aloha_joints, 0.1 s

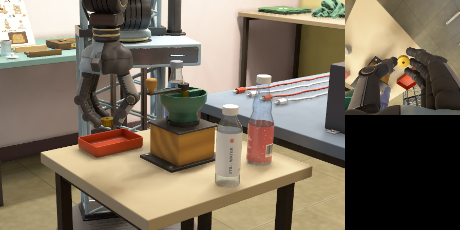R joints -1 43 -26 87 22 55 86, 779 -206 962, 0 0 -100, -46 -89 0, 27, tips 0 -24 175, 30 17 176, 0 26 179, -30 17 176. Torso joints 494. Camera 2004 -420 1318, -92 28 -27, 28 96 1
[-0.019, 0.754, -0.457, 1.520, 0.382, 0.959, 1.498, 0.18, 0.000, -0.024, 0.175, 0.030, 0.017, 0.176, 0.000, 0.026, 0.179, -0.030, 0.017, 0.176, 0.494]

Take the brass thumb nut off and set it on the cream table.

[-0.042, 0.806, -0.495, 1.531, 0.451, 0.920, 1.692, 0.08, 0.000, -0.016, 0.173, 0.030, 0.017, 0.176, 0.000, 0.014, 0.175, -0.030, 0.017, 0.176, 0.494]
